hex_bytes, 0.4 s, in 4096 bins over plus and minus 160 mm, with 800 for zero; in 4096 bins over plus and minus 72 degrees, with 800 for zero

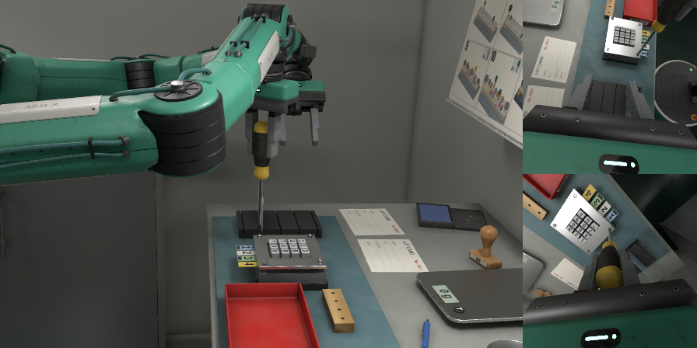R 11 340 1186, 1 100 1, -85 0 52, 29. L 83 362 1342, 6 72 -70, -100 0 -8, 52. Base. Camera 559, 1 31 95, 100 -3 0

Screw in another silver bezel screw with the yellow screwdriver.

7F97FB840800800800D3380080080080080080086D800800800
